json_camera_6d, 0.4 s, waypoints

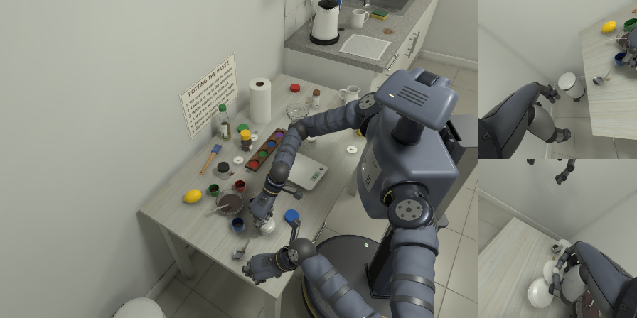R 94 244 1266, 7 68 73, -70 55 -44, 3, tips 17 31 106, 19 55 108, 7 43 68, -9 41 60, -21 40 55. L 79 358 1036, 8 67 74, 99 5 -15, 66, tips 15 -6 125, 24 -88 126, 7 -87 125, -10 -40 66, -21 -40 59. Base. Camera 1957, -7 -68 -73
{"right": {"position": [0.094, 0.244, 1.266], "rotation": [0.706, 0.485, -0.517, -0.705, 0.555, -0.442], "gripper": 0.003, "thumb": [0.017, 0.031, 0.106], "index": [0.019, 0.055, 0.108], "middle": [0.007, 0.043, 0.068], "ring": [-0.009, 0.041, 0.060], "little": [-0.021, 0.040, 0.055]}, "left": {"position": [0.079, 0.358, 1.036], "rotation": [0.142, -0.737, 0.661, 0.987, 0.054, -0.152], "gripper": 0.066, "thumb": [0.015, -0.006, 0.125], "index": [0.024, -0.088, 0.126], "middle": [0.007, -0.087, 0.125], "ring": [-0.010, -0.040, 0.066], "little": [-0.021, -0.040, 0.059]}, "base": [0.000, 0.000, 0.000]}

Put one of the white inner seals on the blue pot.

{"right": {"position": [-0.004, 0.214, 1.304], "rotation": [0.705, 0.486, -0.517, -0.706, 0.554, -0.442], "gripper": 0.001, "thumb": [0.017, 0.033, 0.105], "index": [0.019, 0.051, 0.106], "middle": [0.007, 0.044, 0.067], "ring": [-0.010, 0.041, 0.060], "little": [-0.021, 0.040, 0.055]}, "left": {"position": [0.079, 0.358, 1.036], "rotation": [0.142, -0.737, 0.661, 0.987, 0.053, -0.153], "gripper": 0.066, "thumb": [0.015, -0.006, 0.125], "index": [0.024, -0.088, 0.126], "middle": [0.007, -0.087, 0.125], "ring": [-0.010, -0.040, 0.066], "little": [-0.022, -0.040, 0.059]}, "base": [0.000, 0.000, 0.000]}
